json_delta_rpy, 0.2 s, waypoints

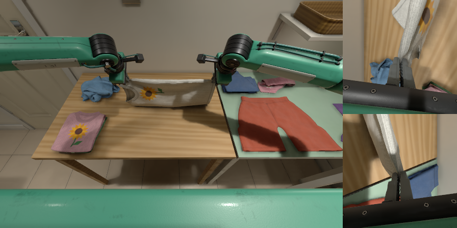R 621 -191 201, 47 1 -88, 88 0 47, 3. L 626 199 202, 48 1 -88, -88 0 -48, 3. Base. Head 0 53. Camera 130 0 602, 60 0 -80, 0 -100 0

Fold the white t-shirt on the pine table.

{"right": {"position": {"x": -22.1, "y": -0.1, "z": -21.6}, "rotation": {"roll": 0.0, "pitch": -0.8, "yaw": 0.0}, "grip": 0.00}, "left": {"position": {"x": -22.6, "y": -0.8, "z": -23.0}, "rotation": {"roll": 0.0, "pitch": -0.7, "yaw": 0.0}, "grip": 0.00}, "head": {"pan": -0.1, "tilt": 0.0}}
